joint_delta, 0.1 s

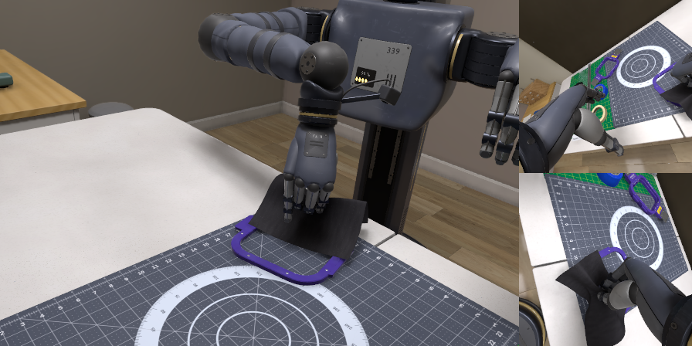R joints 93 6 -89 77 -101 80 -134, 542 78 732, -29 -15 -94, 84 42 -33, 0, tips 14 36 125, 21 48 125, 4 47 126, -12 47 121, -28 90 109. L joints 89 61 -53 108 74 -97 40, 525 306 911, 0 0 -100, -100 0 0, 96, tips 15 12 123, 21 -106 124, 4 -106 125, -13 -107 122, -28 -104 102. Torso joints 423. Camera 1140 344 1103, -76 -48 -44, -56 83 6

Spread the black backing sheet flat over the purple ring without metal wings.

R489516490526462461515500t502515495i499493497m500496498r500500500l500500500
